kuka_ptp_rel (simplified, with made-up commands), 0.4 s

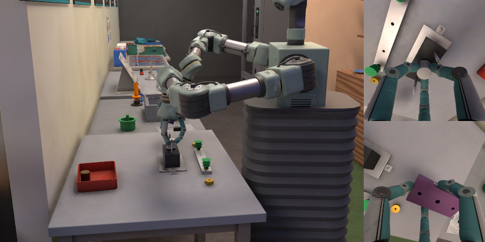R joints 104 33 -111 119 -134 80 -33, 520 -116 131, 41 6 -91, 19 -98 2, 59, tips 0 -34 146, 34 20 147, -33 20 147. L joints 80 27 -80 102 -139 119 105, 486 101 96, 0 0 -100, 32 95 0, 25, tips 0 21 146, 18 -10 146, -18 -10 146. Torso joints 387. Base. Camera 311 1575 579, 9 -96 -27, -100 -9 -1

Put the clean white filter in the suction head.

R: PTP_REL {A1 -0.01, A2 -0.01, A3 0.00, A4 -0.05, A5 0.02, A6 -0.01, A7 -0.03}
R: GRIP(43.5)
L: PTP_REL {A1 -1.52, A2 -0.07, A3 -0.38, A4 -0.34, A5 -0.86, A6 -1.27, A7 0.35}
L: GRIP(10.5)
